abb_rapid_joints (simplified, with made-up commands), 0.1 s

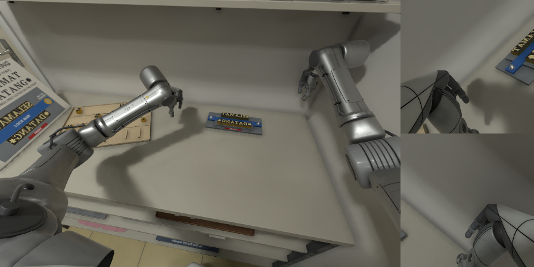R joints 68 20 -19 54 33 -76 10, 882 -196 967, 0 0 -100, 98 22 0, 21, tips 14 25 134, 16 77 135, 7 47 80, -11 43 71. L joints 38 50 -30 101 40 -75 37, 718 335 875, 0 1 -100, -100 6 0, 37, tips 12 -10 134, 16 -80 135, 7 -47 80, -10 -44 71. Torso joints 670. Base. Head 18 45. Camera 134 26 1371, 67 22 -71, 31 -95 0
T_ROB_R: MoveAbsJ [67.7,20.2,-18.6,53.9,32.8,-76.4,9.6], v10, fine, tool0;
T_ROB_R: g_MoveTo 20.8;
T_ROB_R: Set_thumb [14.4,24.9,133.9];
T_ROB_R: Set_index [16.1,77.1,135.5];
T_ROB_R: Set_middle [7.2,46.7,80.3];
T_ROB_R: Set_ring [-10.7,43.3,71.3];
T_ROB_L: MoveAbsJ [37.8,49.5,-30.3,101.1,40.3,-75.4,37.0], v10, fine, tool0;
T_ROB_L: g_MoveTo 37.3;
T_ROB_L: Set_thumb [12.0,-10.3,134.0];
T_ROB_L: Set_index [16.3,-80.3,135.4];
T_ROB_L: Set_middle [6.9,-47.4,79.8];
T_ROB_L: Set_ring [-10.5,-43.5,70.8];
Set_torso [670.1];
Set_base [0.0,0.0,0.0];
Set_head [18.1,45.0];

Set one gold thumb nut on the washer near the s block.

T_ROB_R: g_MoveTo 20.6;
T_ROB_R: Set_thumb [14.5,24.3,134.0];
T_ROB_R: Set_index [16.1,77.5,135.5];
T_ROB_R: Set_middle [7.1,46.7,80.4];
T_ROB_R: Set_ring [-10.7,43.6,70.5];
T_ROB_L: MoveAbsJ [33.7,55.1,-26.6,101.4,47.5,-71.2,29.3], v400, fine, tool0;
T_ROB_L: g_MoveTo 26.8;
T_ROB_L: Set_thumb [14.0,-20.3,134.0];
T_ROB_L: Set_index [16.3,-75.3,135.5];
T_ROB_L: Set_middle [6.8,-47.4,79.9];
T_ROB_L: Set_ring [-10.5,-43.9,70.0];
Set_base [-0.1,-0.1,0.0];
